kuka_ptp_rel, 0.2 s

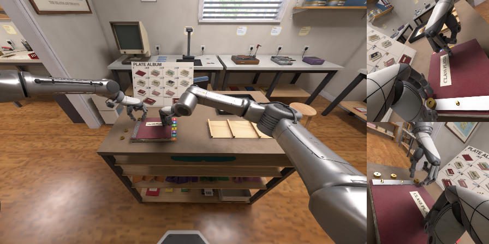R joints 72 31 -64 86 -118 51 -146, 634 108 43, 0 18 -98, 76 63 12, 0, tips 22 48 87, 18 54 135, 7 47 80, -11 44 72. L joints 91 67 -100 96 122 -35 -31, 687 261 54, -1 0 -100, -49 87 1, 34, tips 14 -25 134, 26 -75 135, 7 -76 135, -11 -44 70. Torso joints 691. Base. Head 0 42. Camera 138 1 516, 74 0 -67, 0 -100 0

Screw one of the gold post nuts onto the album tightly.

L: PTP_REL {A1 7.65, A2 -0.50, A3 -13.52, A4 5.76, A5 -12.98, A6 11.54, A7 23.34}
